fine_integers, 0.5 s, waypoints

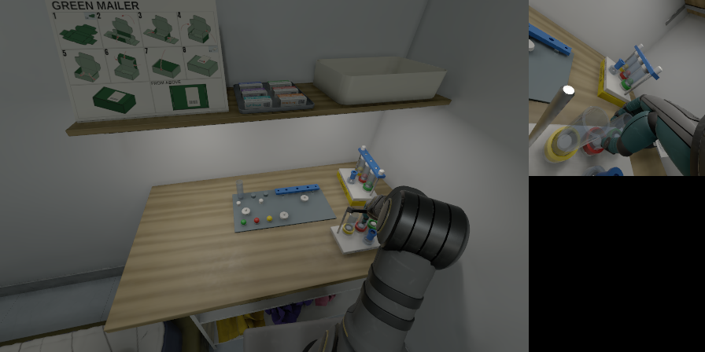R 474 -280 92, 6 -4 -100, 82 -57 7, 25, tips 13 20 104, 18 58 105, 4 59 105. Base. Camera 24 149 710, 76 -8 -64, -10 -99 0
47365,-28047,9222,27317,14178,599,2547,1260,2036,10446,1751,5803,10529,402,5883,10501,0,0,0

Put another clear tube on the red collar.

47311,-28102,12334,27309,14172,606,2911,1239,1796,10470,1772,6042,10543,400,6122,10523,7,10,-1
